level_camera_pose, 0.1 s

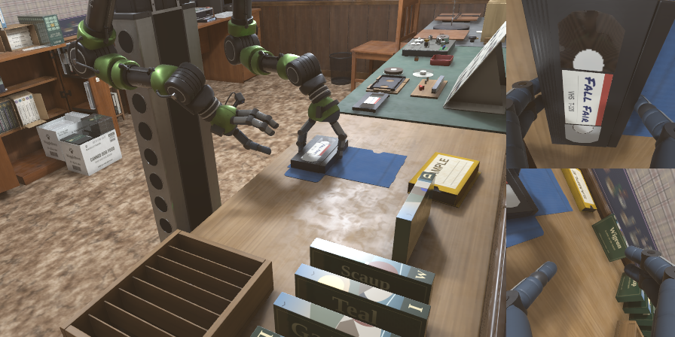R 5 397 898, 87 37 -33, 14 -83 -54, 80, tips 0 -49 146, 12 48 147, -12 48 147. L 158 518 1065, -9 98 -15, 86 0 -51, 97, tips 0 56 146, 12 -57 147, -12 -57 147. Base. Camera 541, -4 47 88, 100 8 0
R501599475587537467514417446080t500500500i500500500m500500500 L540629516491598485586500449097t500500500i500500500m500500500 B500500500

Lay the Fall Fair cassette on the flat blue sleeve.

L540630516491598485586500449082t500499501i500499500m500499500
